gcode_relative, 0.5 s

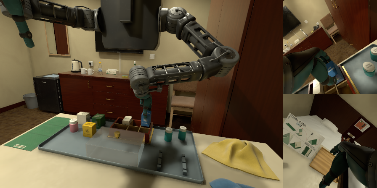R 629 -92 1212, 0 0 -100, 100 0 0, 96, tips 15 -12 123, 21 106 124, 4 106 125, -13 107 122. L 243 152 913, -2 3 -100, 100 -2 -2, 50, tips 15 -14 124, 23 -79 126, 6 -79 125, -10 -43 56. Camera 862 239 1204, -94 -18 -30, -20 98 4

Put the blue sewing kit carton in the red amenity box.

T2 G91 G1 X-0.3 Y0.3 Z-12.6 A0.0 B0.0 C0.0 S35.4
